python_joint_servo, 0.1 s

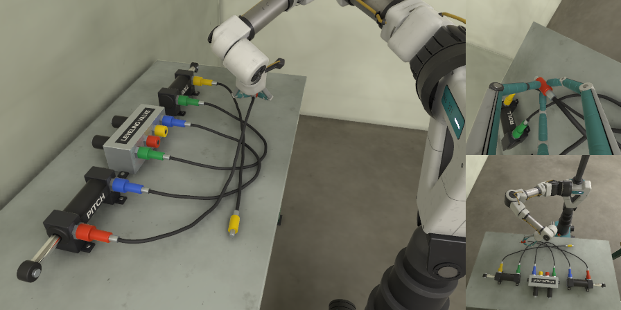R joints 121 51 -125 115 -111 112 141, 465 -422 131, 7 -76 -64, -6 64 -77, 15, tips 0 -12 196, 14 6 199, -14 7 199. Torso joints 296. Base. Camera 295 543 644, 19 -77 -61, -97 -24 0
arm.servo_j([2.107, 0.895, -2.177, 2.009, -1.940, 1.947, 2.469])
arm.gripper.move(0.015)
arm.move_thumb(0.000, -0.012, 0.196)
arm.move_index(0.014, 0.006, 0.199)
arm.move_middle(-0.014, 0.007, 0.199)
torso.move(0.296)
base.move(0.000, 0.000, 0.000)

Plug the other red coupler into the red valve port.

arm.servo_j([2.144, 0.902, -2.189, 1.963, -2.075, 1.820, 2.233])
arm.gripper.move(0.043)
arm.move_thumb(0.000, 0.016, 0.186)
arm.move_index(-0.030, -0.015, 0.174)
arm.move_middle(0.031, -0.018, 0.173)
torso.move(0.298)
